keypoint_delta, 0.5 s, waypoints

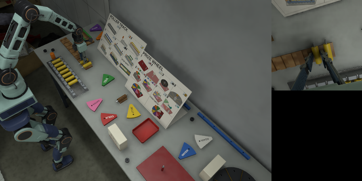R -374 1189 1156, 0 100 0, 62 0 -78, 30. Base. Camera 1223, 1 80 59, 100 -1 0

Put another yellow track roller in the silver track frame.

R500500501509499488491499510
